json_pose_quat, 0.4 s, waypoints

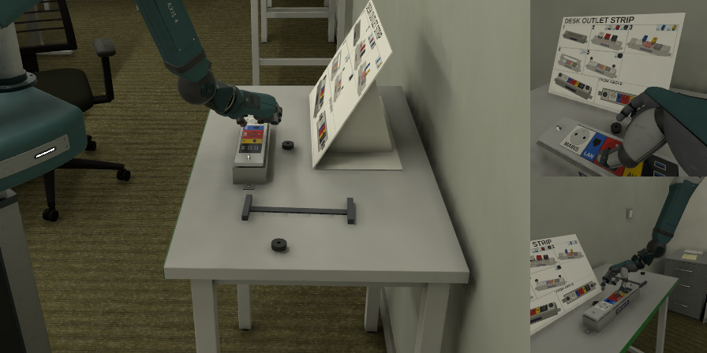R 99 644 930, -43 49 -76, 72 69 4, 37, tips 16 11 124, 15 83 126, 6 43 74. Base. Camera 1036 -334 1536, -60 64 -48, 73 68 -2
{"arm": {"position": [0.099, 0.644, 0.930], "rotation": [0.309, -0.362, -0.867, -0.152], "gripper": 0.037, "thumb": [0.016, 0.011, 0.124], "index": [0.015, 0.083, 0.126], "middle": [0.006, 0.043, 0.074]}, "base": [0.000, 0.000, 0.000]}

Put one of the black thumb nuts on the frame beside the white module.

{"arm": {"position": [0.109, 0.685, 0.937], "rotation": [0.129, -0.203, -0.966, -0.093], "gripper": 0.027, "thumb": [0.015, 0.016, 0.124], "index": [0.015, 0.075, 0.126], "middle": [0.006, 0.044, 0.074]}}
